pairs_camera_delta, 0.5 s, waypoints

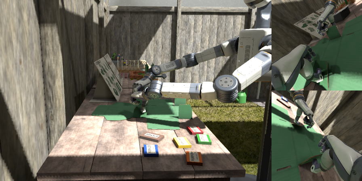R 23 47 1567, -23 97 -5, -62 -18 -76, 31, tips 15 16 107, 16 79 107, 6 44 74, -10 40 66, -21 39 60. L 12 97 1401, -23 83 52, 51 55 -65, 30, tips 16 -16 107, 16 -78 107, 6 -44 74, -10 -41 67, -21 -39 60. Base. Camera 428, 0 -98 -21

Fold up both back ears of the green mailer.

R: position x=-3 y=+21 z=-46 rotation rx=-2.4 ry=-0.5 rz=+2.0 grip=-1 thumb thumb_x=+3 thumb_y=+1 thumb_z=+0 index index_x=+0 index_y=+0 index_z=+0 middle middle_x=+1 middle_y=-1 middle_z=+1 ring ring_x=+0 ring_y=+0 ring_z=+0 little little_x=+0 little_y=+0 little_z=+0 | L: position x=+0 y=+24 z=+11 rotation rx=+3.5 ry=-0.7 rz=+2.2 grip=-1 thumb thumb_x=+1 thumb_y=+0 thumb_z=+0 index index_x=+0 index_y=+0 index_z=+0 middle middle_x=+0 middle_y=+0 middle_z=+0 ring ring_x=+0 ring_y=+0 ring_z=+0 little little_x=+0 little_y=+0 little_z=+0 | base forward=+0 left=+0 turn_left=+0.0
